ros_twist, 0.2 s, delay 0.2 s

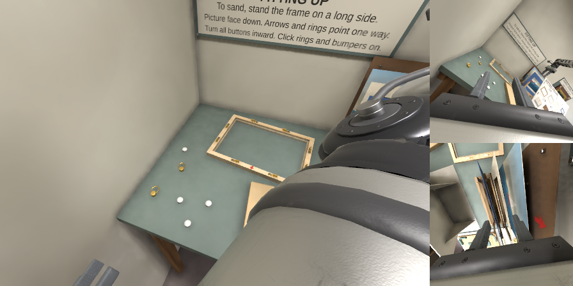R -7 -753 305, -5 9 -99, 38 -92 -10, 48. L 283 18 151, 35 -94 0, -78 -30 55, 49. Base. Head -47 46. Camera 94 -59 538, 47 -51 -72, -73 -68 0

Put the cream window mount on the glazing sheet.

right_twist: {linear: {x: 0.000, y: 0.000, z: 0.000}, angular: {x: 0.00, y: 0.00, z: 0.00}}
right_gripper: {position: 0.048}
left_twist: {linear: {x: 0.000, y: 0.000, z: 0.000}, angular: {x: 0.00, y: 0.00, z: 0.00}}
left_gripper: {position: 0.049}
cmd_vel: {linear: {x: 0.000, y: 0.000}, angular: {z: 0.00}}
head: {pan: 0.00, tilt: 0.00}
